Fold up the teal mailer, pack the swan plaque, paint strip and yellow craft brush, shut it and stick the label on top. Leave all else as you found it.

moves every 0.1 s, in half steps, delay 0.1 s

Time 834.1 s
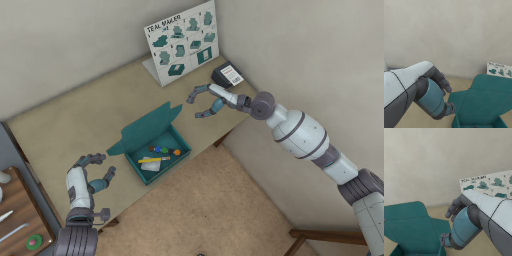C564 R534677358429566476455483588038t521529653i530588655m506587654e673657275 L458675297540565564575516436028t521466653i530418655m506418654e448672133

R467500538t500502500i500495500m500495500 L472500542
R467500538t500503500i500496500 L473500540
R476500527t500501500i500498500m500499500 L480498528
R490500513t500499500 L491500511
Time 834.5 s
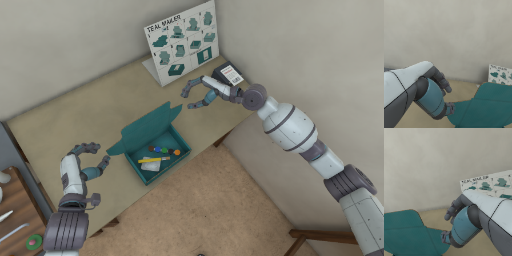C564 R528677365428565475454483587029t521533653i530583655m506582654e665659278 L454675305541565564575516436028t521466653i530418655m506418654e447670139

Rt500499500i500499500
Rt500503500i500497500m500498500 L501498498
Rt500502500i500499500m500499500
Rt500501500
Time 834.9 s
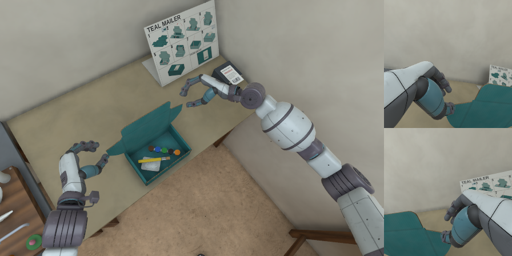C564 R527677365428565475455483588027t522534653i530581655m506582654e663659279 L453675305540565564575516436028t521466653i530418655m506418654e447670140

R497502500
R497502500 L500502500
hold
hold
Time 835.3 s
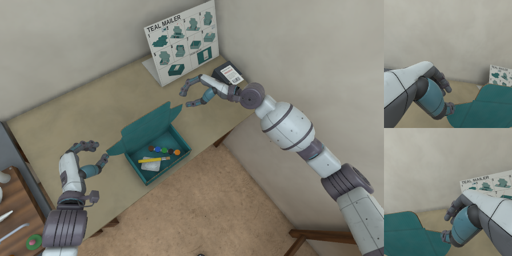C564 R527678365428565475455483588027t522534653i530582655m506582654e663660279 L453676306540565564575516436028t521466653i530418655m506418654e447670140

hold
hold
R491512493500498500500 L510512510500502500500e501500506
R480524484500496500500 L519524518e507508513
R472532480500496500500 L527532521500502500500
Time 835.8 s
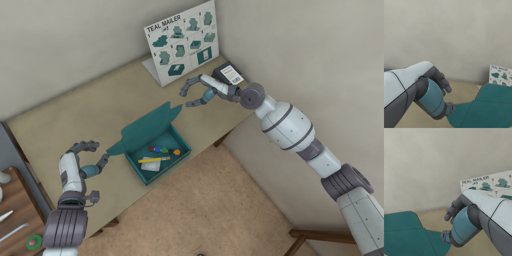C564 R526678365428565475454483587027t522534653i530582655m506582654e663660279 L453676306541565564575517436028t521466653i530418655m506418654e447670141

R472530483500496500500 L527532521500502500500
R475526483502496501500 L524526521502502501500
R478526483 L524524519502502501500
R484518488500498500500 L517518511
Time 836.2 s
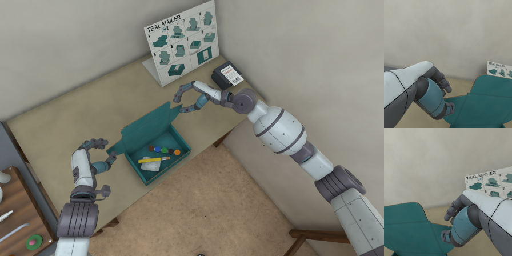C564 R521684361429565473452483586027t521534653i530582655m506582654e659664278 L459682311541565564574517435028t521466653i530418655m506418654e451674145

R494506495
hold
hold
hold
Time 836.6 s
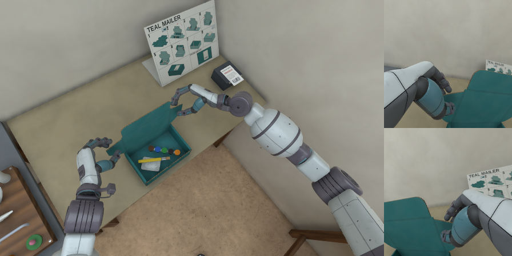C564 R519687359429565472451483585027t521534653i530582655m506582654e658665277 L461685312542565564574517434028t521466653i530418655m506418654e453675146

hold
R500498500
L500498500
R500498500
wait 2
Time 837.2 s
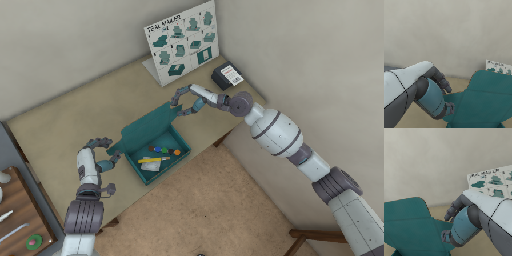C564 R519686359429565472451483585027t521534653i530582655m506582654e658665277 L461684312542565564574517434028t521466653i530418655m506418654e453675146

hold
Rt500503500i500496500m500497500 Lt500496500i500504500m500503500
Rt500505500i500495500m500495500 Lt500495500i500506500m500505500
Ri500495500 Lt500495500i500506500m500505500
Rt500504500i500494500m500495500 Lt500496500i500506500m500505500
Rt500504500i500495500m500495500 Lt500496500i500506500m500505500
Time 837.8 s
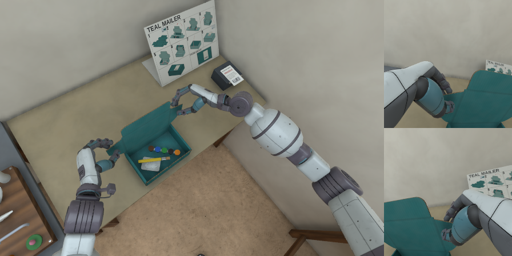C564 R519686359429565472451483585019t522538653i530577655m506577654e658665277 L461684312542565564574517434019t521462653i530423655m506422654e453675146

Rt500504500i500494500m500495500 Lt500496500i500506500m500505500
Rt500504500i500494500m500495500 Lt500496500i500506500m500505500
Rt500504500i500494500m500495500 Lt500496500i500506500m500505500
Rt499504500i500494500m500495500 Lt500496500i500506499m500505500
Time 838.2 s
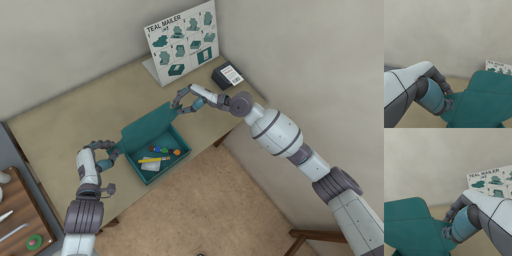C564 R519686359429565472451483585007t522543653i530570655m506571654e658665277 L461684312542565564574517434007t522457653i530430655m506428655e453675146

Rt499505500m500495500 Lt500496500i500504499m500505500
Rt500501500i500498499m500500499 Lt500499500m500500499
Rt501504498i500496498m500500499 Lt500496498i500505498m500500499
Rt501507497i499494497m500499499 Lt500493498i500506498m500501499
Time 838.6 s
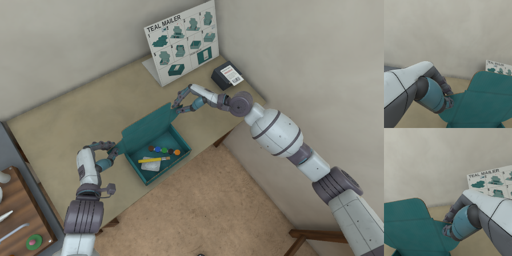C564 R519686359429565472451483585001t521545654i530566655m506567655e658665277 L461684312542565564574517434001t522455654i530434655m506433655e453675146

hold
hold
R503498492497514495500 L508500496492488497500i499506498
R505498484492528488500 L515498491487474494500
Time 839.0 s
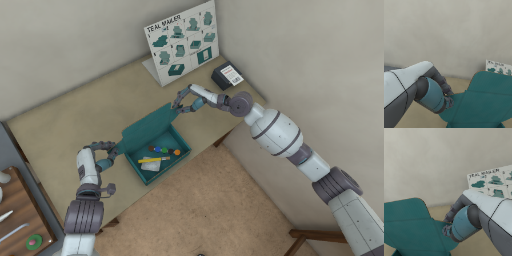C564 R519687359429565473452483586000t522546653i529565654m506567654e658665277 L461685312541565564574517435000t522454653i530434655m506433654e453675146

R508498481491534485500 L520498488484466495500t501494498m500502499
R506498479491534485500 L520498491481464495500e551532533
R502496481491536485500i500496499m501496499 L519498492482464494500e546524542
R499498482490536487500 L518498496485464493500e546522544
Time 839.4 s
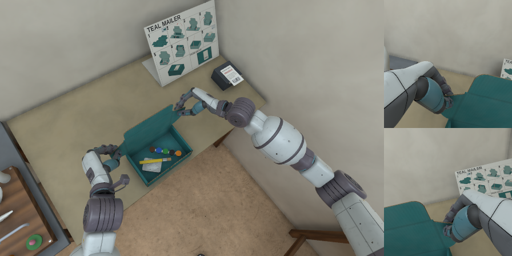C564 R521686356431571485472493596000t520546653i529565654m505569655e661666275 L464684310529571564588506453000t521454653i530436655m506431655e462682150

R498502480489536489500 L520502498486464492500
R496500479487538490500t503505499m500494497 L522498502486464492500i500504499m500505498
R493498479487538490500 L524498501487464490500
R493498479486538492500 L526500503487464490500e545506559
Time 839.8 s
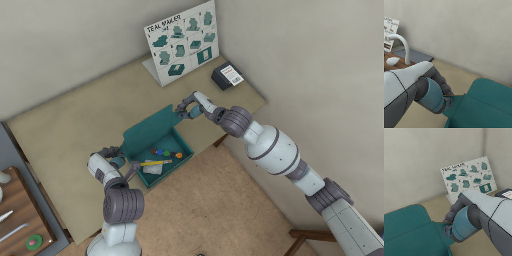C564 R521686353434575497498503600000t519547652i529564654m506570656e655674269 L466684309518575564597496477000t519453653i530436655m505430655e472686159

R492498481486536492500 L524500501486464489500e520488559
R491500480486536492500 L523500503486464489500t504495499m501507497e513482561
R489502481485536493500t505505499m501493496 L521502506490464487500e527490560
R489502481482536496500 L521502506494464485500e545498556
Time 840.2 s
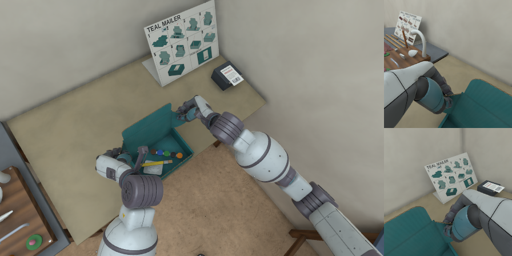C564 R521686350439579506525512596000t520547652i529565655m506569655e645680266 L469684308508579561599487503000t520453653i530435655m506431655e477686170

R488500483483536499500 L519502508495464483500e552500554
R487502484482536501500 L521502509495464483500e552498554
R488504483482536501500 L521502509497464485500
R487502484483536502500 L519502508500464484500
